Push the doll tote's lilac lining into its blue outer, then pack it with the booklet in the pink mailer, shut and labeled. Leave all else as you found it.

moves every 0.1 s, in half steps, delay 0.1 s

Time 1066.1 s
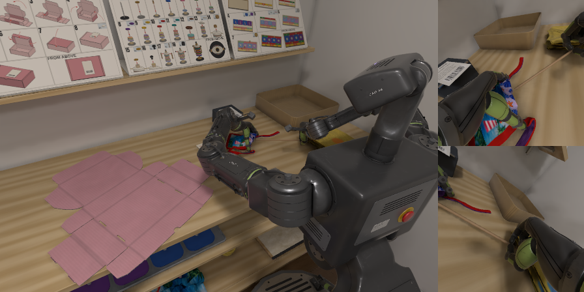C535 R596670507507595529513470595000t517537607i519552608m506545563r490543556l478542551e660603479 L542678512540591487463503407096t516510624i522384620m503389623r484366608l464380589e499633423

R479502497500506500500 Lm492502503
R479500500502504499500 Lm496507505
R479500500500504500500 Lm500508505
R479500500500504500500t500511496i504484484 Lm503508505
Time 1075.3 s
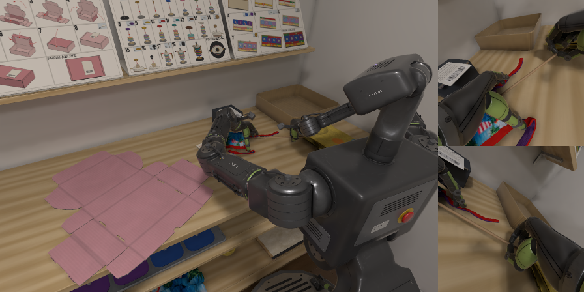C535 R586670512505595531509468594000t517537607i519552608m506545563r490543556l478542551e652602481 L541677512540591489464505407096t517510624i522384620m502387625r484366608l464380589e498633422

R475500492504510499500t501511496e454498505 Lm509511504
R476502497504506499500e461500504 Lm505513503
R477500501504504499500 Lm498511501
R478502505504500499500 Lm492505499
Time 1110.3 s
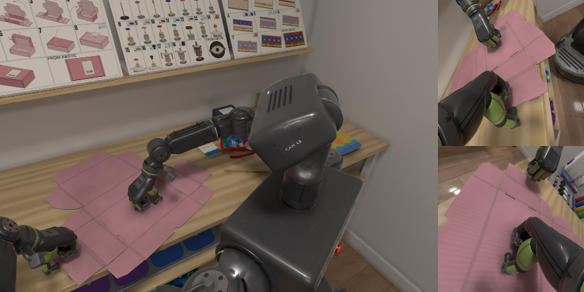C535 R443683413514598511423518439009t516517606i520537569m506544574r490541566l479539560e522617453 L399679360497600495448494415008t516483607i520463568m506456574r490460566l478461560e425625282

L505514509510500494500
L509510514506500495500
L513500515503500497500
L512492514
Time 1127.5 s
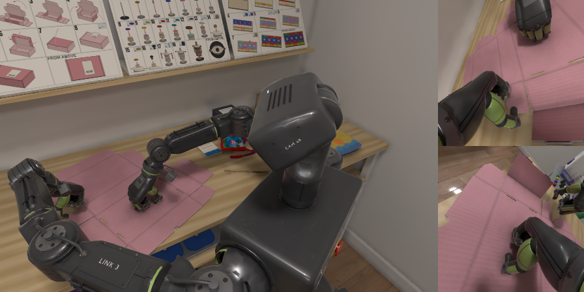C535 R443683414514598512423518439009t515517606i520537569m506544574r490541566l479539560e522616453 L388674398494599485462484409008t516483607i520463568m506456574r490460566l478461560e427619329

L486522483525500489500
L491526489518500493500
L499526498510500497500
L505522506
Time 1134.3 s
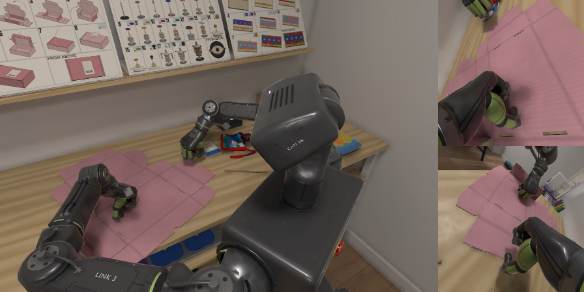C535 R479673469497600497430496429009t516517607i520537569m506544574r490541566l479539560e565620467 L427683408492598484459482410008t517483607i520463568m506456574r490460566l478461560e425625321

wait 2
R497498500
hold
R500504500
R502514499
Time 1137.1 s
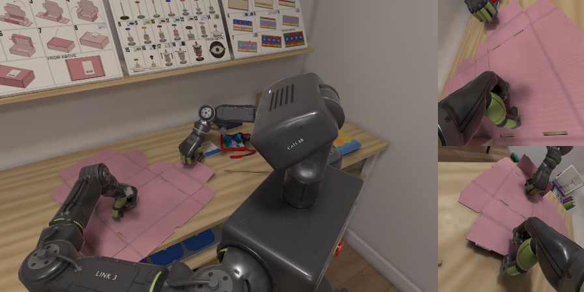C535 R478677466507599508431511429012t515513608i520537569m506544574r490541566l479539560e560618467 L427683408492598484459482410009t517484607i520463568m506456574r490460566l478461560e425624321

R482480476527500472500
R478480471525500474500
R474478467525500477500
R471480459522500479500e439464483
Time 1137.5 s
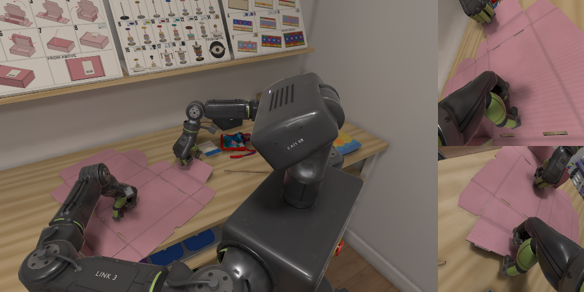C535 R476672463526593526435537433013t515512609i520537569m506544574r490541566l479539560e549611465 L427683408492598484459482410009t517483607i520463568m506456574r490460566l478461560e425624321

R467482455516500484500
R466490453508500491500
R468498456503500495500
R476504468
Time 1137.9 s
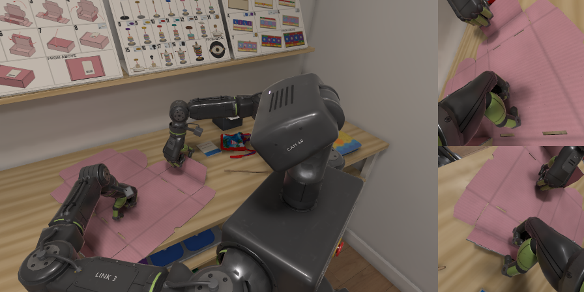C535 R470667456534587536439549438012t514514608i520537569m506544574r490541566l479539560e540607462 L427683408492598484459482410008t516483607i520463568m506456574r490460566l478461560e425625321

R486506480
R495504491
hold
hold
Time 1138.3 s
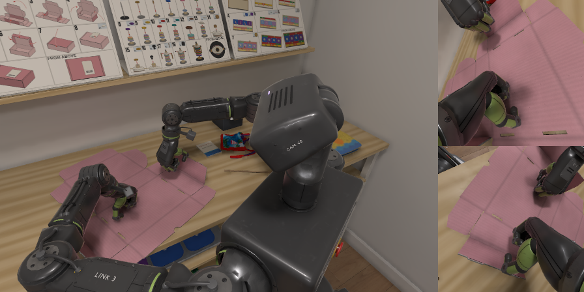C535 R467668451535587536440550438009t516516607i520537569m506544574r490541566l479539560e535607461 L427683408492598484459482410008t517483607i520463568m506456574r490460566l478461560e425624321

hold
hold
hold
R497500500
R494500500
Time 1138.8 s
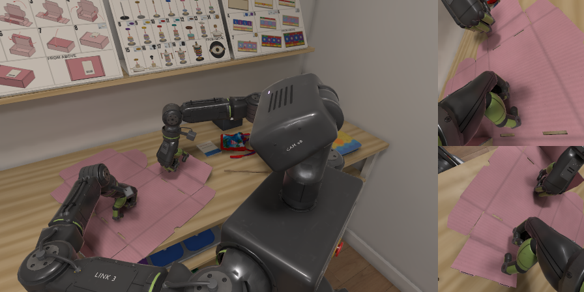C535 R467668452535587536440550438009t516517607i520537569m506544574r490541566l479539560e536607461 L427683408492598484459482410008t517483607i520463568m506456574r490460566l478461560e425624321

hold
hold
hold
R506500508495500504500
R514502517492500509500
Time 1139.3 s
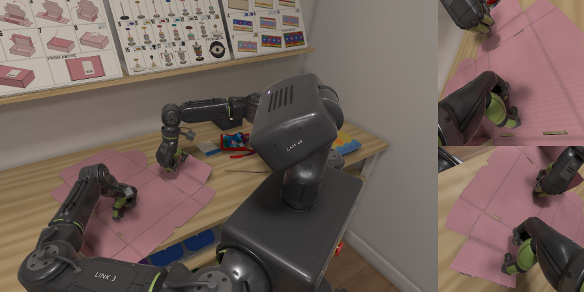C535 R466668452534587536440549438009t516517607i520537569m506544574r490541566l479539560e536607461 L427683408492598484459482410008t517483607i520463568m506456574r490460566l478461560e425624321

R524504529484500516500
R531504540478498521500
R536504546475500523500
R538506549474500525500
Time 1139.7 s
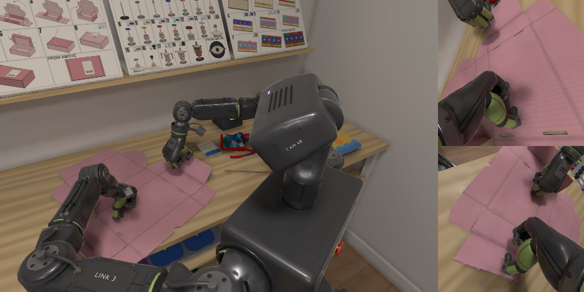C535 R471669457525593526435536433009t516517607i520537569m506544574r490541566l479539560e546611465 L427683408492598484459482410008t517483607i520463568m506456574r490460566l478461560e425624321

R537514547474500525500e571528510
R533524543474500525500e562528505
R526534533478500521500
R518544524484500516500
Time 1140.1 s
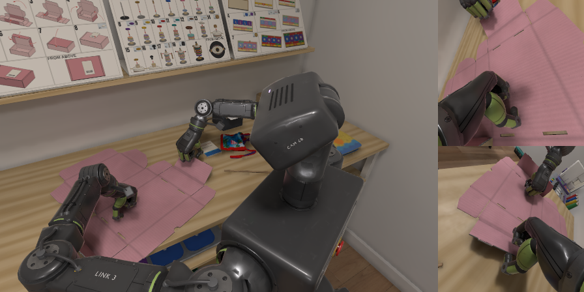C535 R478672466506600506431509428009t516517607i520537569m506544574r490541566l479539560e561617467 L427683408492598484459482410009t517483607i520463568m506456574r490460566l478461560e426624321

R506540510491500511500
R500536500495500504500
R494524492
R488514486
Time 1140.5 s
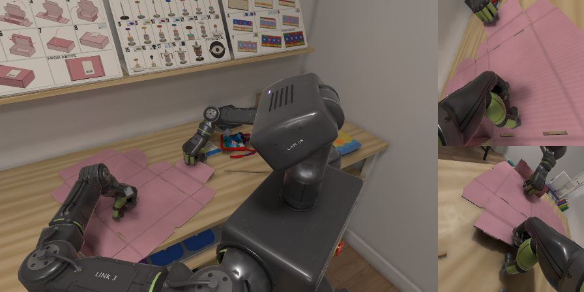C535 R480681469497600498431497428009t516517607i520537569m506544574r490541566l479539560e565623467 L427683408492598484459482410009t517483607i520463568m506456574r490460566l478461560e425624321

R488504486500500500500
R491500486
R494492490
R495480494
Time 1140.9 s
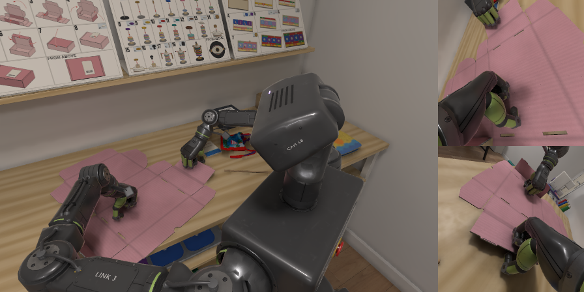C535 R478682466497600498431497428009t516517607i520537569m506544574r490541566l479539560e564624467 L427683408492598484459482410008t517483607i520463568m506456574r490460566l478461560e426624321

R493468495
R492460491
R490458488
R487462485e491482502
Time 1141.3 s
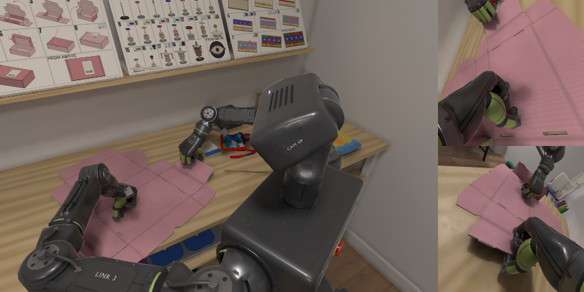C535 R477676465497600498431497428009t516517607i520537569m506544574r490541566l479539560e564622467 L427683408492598484459482410008t517483607i520463568m506456574r490460566l478461560e425624321

R487472485e493484501
R491482489e493492501
R495492494e500496500
hold
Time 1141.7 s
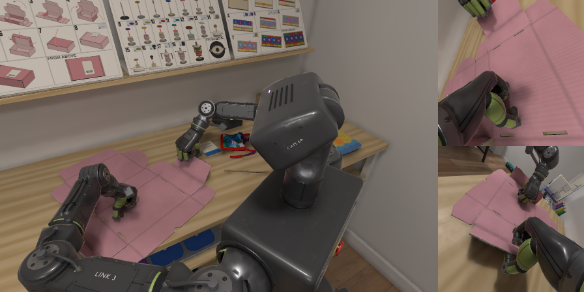C535 R475670462497600498431497428009t516517607i520537569m506544574r490541566l479539560e563619467 L427683408492598484459482410008t517483607i520463568m506456574r490460566l478461560e426624321

hold
hold
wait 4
R493494495
R490488488498500501500
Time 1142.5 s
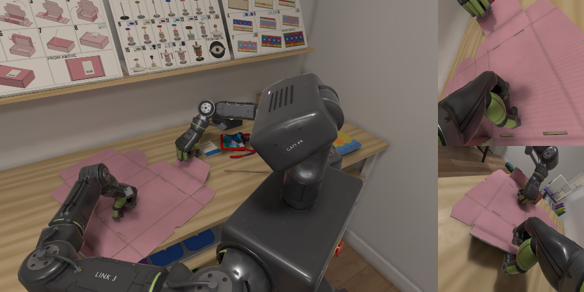C535 R474669461497600498431497428009t516516607i520537569m506544574r490541566l479539560e562619467 L427683408492598484459482410009t517483607i520463568m506456574r490460566l478461560e425625321

R483482480495500504500
R478480474494500505500
R476484471494500505500
R479490476495500504500
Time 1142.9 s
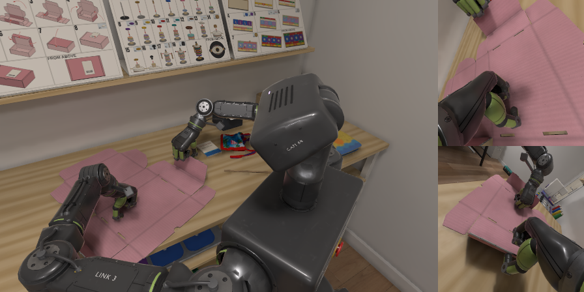C535 R470666456494600494431491428009t516516607i520537569m506544574r490541566l479539560e560619467 L427683408492598484459482410008t517483607i520463568m506456574r490460566l478461560e425625321

R492492494502500499500
R504490515506500495500
R504482539508502491500
R494474555508506491500
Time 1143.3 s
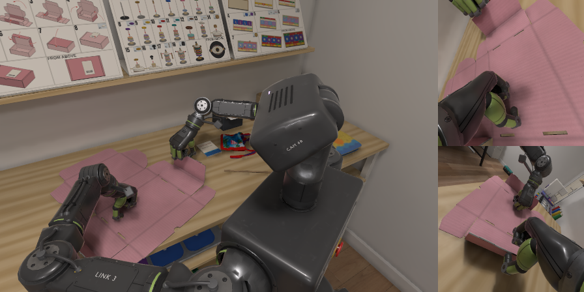C535 R470663459497600497430496429009t516516607i520537569m506544574r490541566l479539560e558617467 L427683408492598484459482410008t517483607i520463568m506456574r490460566l478461560e425625321

R465476555506510495500e454478495
R437484550502514499500e430482488
R420504539498514501500
R418528527500514503500
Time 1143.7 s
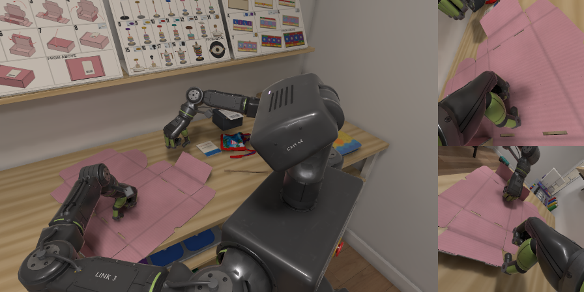C535 R458660470499600498424498435009t516516607i520537569m506544574r490541566l479539560e545614464 L427683408492598484459482410008t517483607i520463568m506456574r490460566l478461560e425624321

R435550516500512503500
R455564509500510503500
R477572504
R490570501
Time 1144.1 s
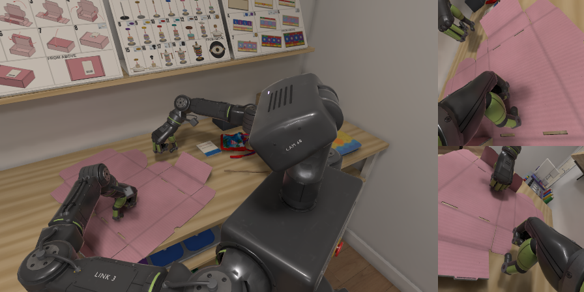C535 R448674473498600498420497441009t516516607i520537569m506544574r490541566l479539560e533621459 L427683408492598484459482410008t517483607i520463568m506456574r490460566l478461560e425624321

R495554497501502502500
R494538492
R491520489
R490508488
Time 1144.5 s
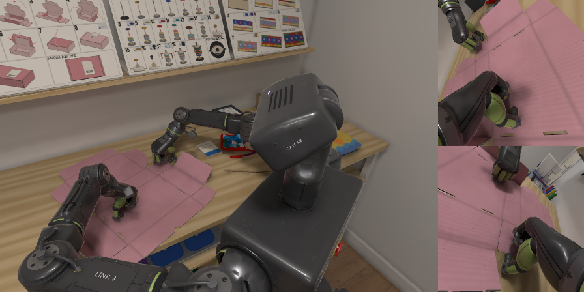C535 R447682472497600498419496441009t516516607i520537569m506544574r490541566l479539560e532626458 L427683408492598484459482410008t517483607i520463568m506456574r490460566l478461560e425624321

R491506486
R490506485e492496499
hold
hold
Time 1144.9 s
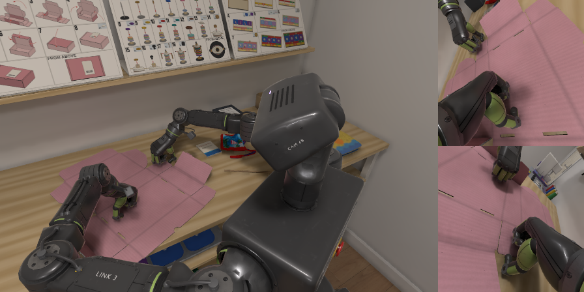C535 R446682471497600499419497442011t515514607i520537569m506544574r490541566l479539560e532625458 L427683408492598484459482411009t516484607i520463568m506456574r490460566l478461560e426624322

hold
R493506488
R493502488
R491498489
R491494489
R491488486499500498500
R491482486
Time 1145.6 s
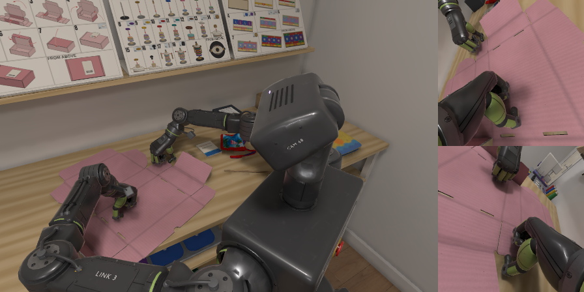C535 R446682471497600499419497441012t514513608i520537569m506544574r490541566l479539560e532624458 L427683408492598484459482410009t517484607i520463568m506456574r490460566l478461560e425624321

R491480486502500496500
R490480485503500495500
R487480482507500489500
R486480480511498483500
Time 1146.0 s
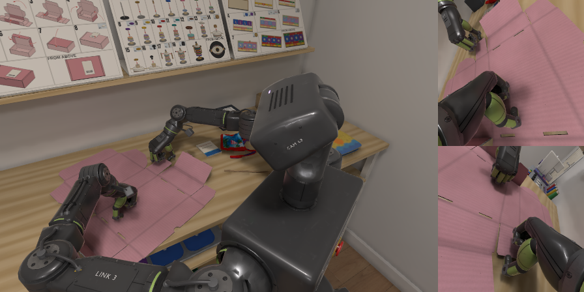C535 R446679470500600500419500442012t514513608i520537569m506544574r490541566l479539560e531622458 L427683408492598484459482410009t517483607i520463568m506456574r490460566l478461560e425624321

R485480479515498477500
R484482477516500476500
R486488480513500481500
R490492482508500488500
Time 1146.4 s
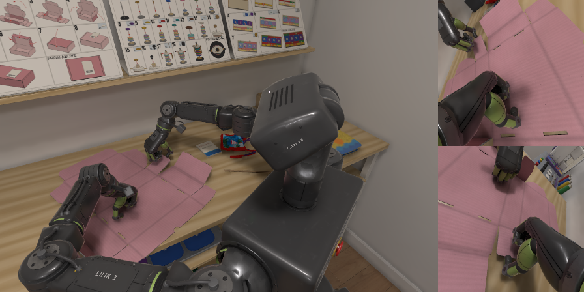C535 R445674469515598511421519442013t514513609i520537569m506544574r490541566l479539560e523616454 L427683408492598484459482410009t517483607i520463568m506456574r490460566l478461560e425624321

R491496486505500493500
hold
hold
R493498485502500496500
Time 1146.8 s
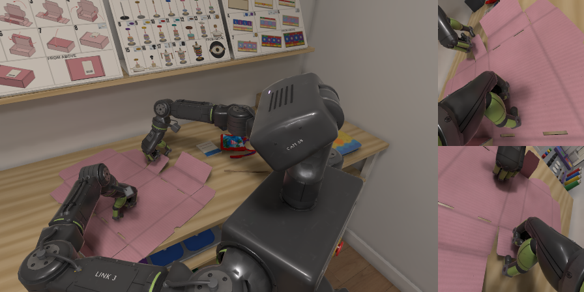C535 R444673469521596516422526443013t514513608i520537569m506544574r490541566l479539560e520615452 L427683408492598484459482410009t517483607i520463568m506456574r490460566l478461560e425624321

R489494481506500492500
R485488479508500488500
R486486480507500489500
R495490491500502497500
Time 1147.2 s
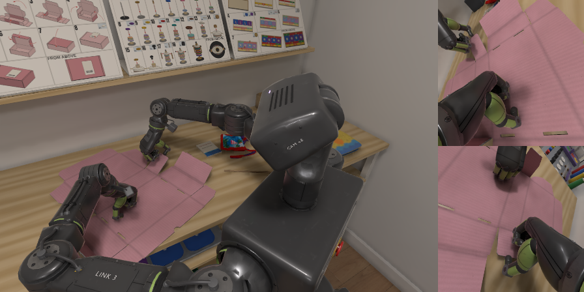C535 R444671467526594520424533444013t513513608i520537569m506544574r490541566l479539560e517613449 L427683408492598484459482410009t517483607i520463568m506456574r490460566l478461560e425624321

R508500506494502508500
R518512519485500520500
R522522526481500527500
R521528524479500528500e558530535
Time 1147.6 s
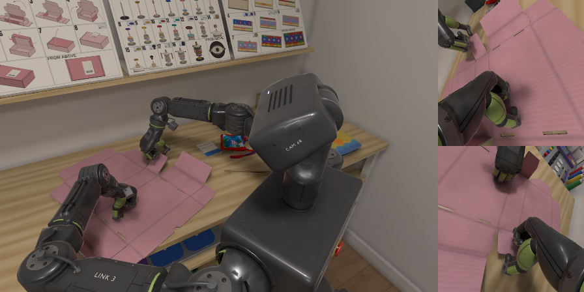C535 R444671468521596516422527443010t515516607i520537569m506544574r490541566l479539560e521614452 L427683408492598484459482410008t517483607i520463568m506456574r490460566l478461560e426624321

R518530521481500527500
R513522515485500520500
R507514512490500513500
R502506506
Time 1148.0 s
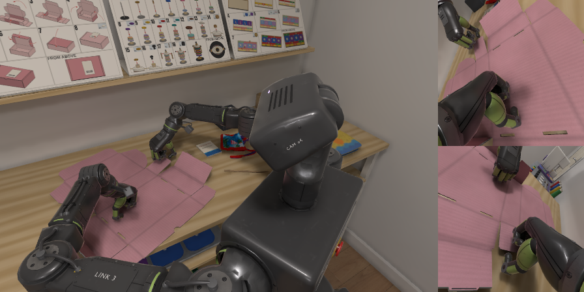C535 R448677472502600501419502441009t516516607i520537569m506544574r490541566l479539560e532622459 L427683408492598484459482410008t517483607i520463568m506456574r490460566l478461560e426624321

hold
hold
R496498495497502505500
R493498488494500508500
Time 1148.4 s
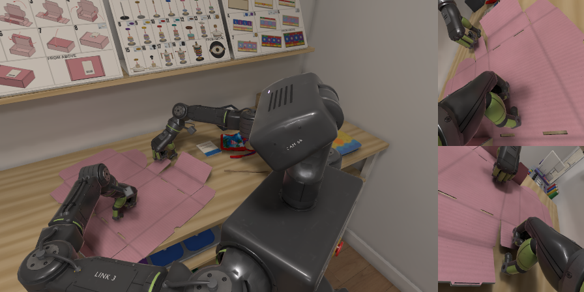C535 R448678473500600500419500441009t516516607i520537569m506544574r490541566l479539560e532622459 L427683408492598484459482410008t517483607i520463568m506456574r490460566l478461560e425624321

R487496482491500511500
R482490476490500513500
R478476474495500507500
R477466472502500499500
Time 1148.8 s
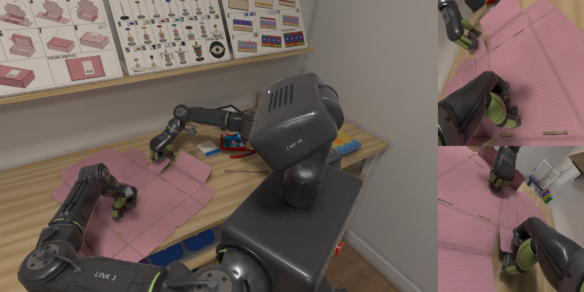C535 R445677469492600494419490442009t516516607i520537569m506544574r490541566l479539560e534624459 L427683408492598484459482410009t517483607i520463568m506456574r490460566l478461560e425624321

R473460465505500493500
R471462462506500492500
R465470456
R463480456e474482485
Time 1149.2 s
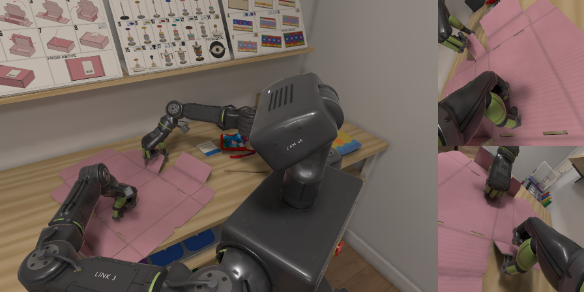C535 R438669461496600497419495441009t516516607i520537569m506544574r490541566l479539560e528619457 L427683408492598484459482410008t517483607i520463568m506456574r490460566l478461560e426624321

R461492454497500503500
R461504454495500507500
R465518456492500509500
R468526459494500508500
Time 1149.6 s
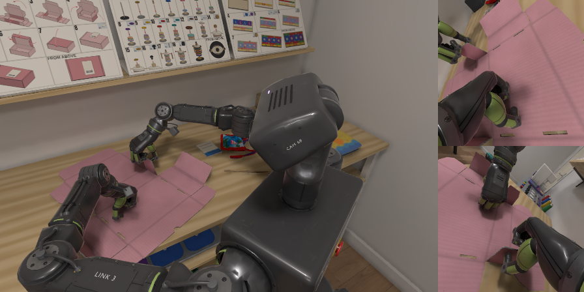C535 R431668452494600495419492441009t516516607i520537569m506544574r490541566l479539560e524619454 L427683408492598484459482410008t517483607i520463568m506456574r490460566l478461560e426624321

R473534468495500507500
R479532476
R491518489
R501500502
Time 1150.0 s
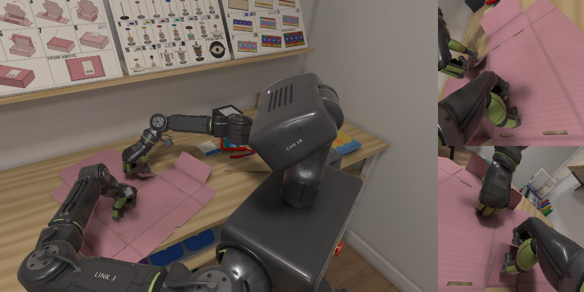C535 R425675444489599491420486442009t516516607i520537569m506544574r490541566l479539560e520624451 L427683408492598484459482410008t517483607i520463568m506456574r490460566l478461560e425624321

R515476518
R527458532503500497500e522468520
R536452543505500493500
R541454549507500489500
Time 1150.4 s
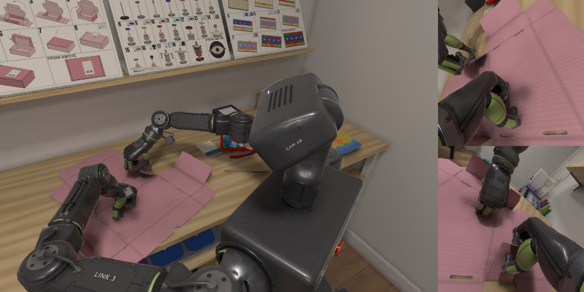C535 R428670448490599493420487441009t516517607i520537569m506544574r490541566l479539560e523621453 L427683408492598484459482410008t517483607i520463568m506456574r490460566l478461560e426624321

R538456549508500488500
R531458540508500488500
R522464526506500492500
R512472514503500495500
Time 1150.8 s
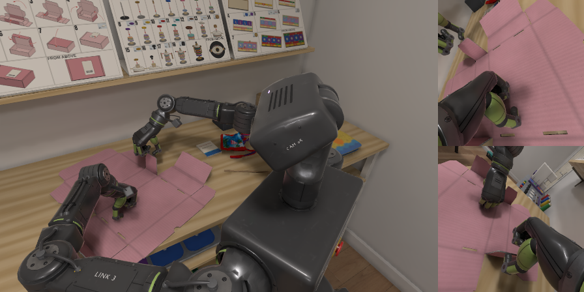C535 R436659459498600499419498441009t516517607i520537569m506544574r490541566l479539560e527613456 L427683408492598484459482410008t517483607i520463568m506456574r490460566l478461560e426624321

R504484505502500496500
R500494500
hold
hold
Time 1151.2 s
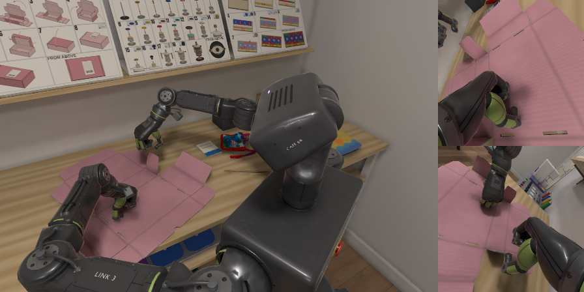C535 R438657460500600500419500441009t516517607i520537569m506544574r490541566l479539560e526611456 L427683408492598484459482410008t517483607i520463568m506456574r490460566l478461560e425624321

R508500488500506500500
R519498473500512500500
R536498456500522500500e570482533
R548498439500530500500
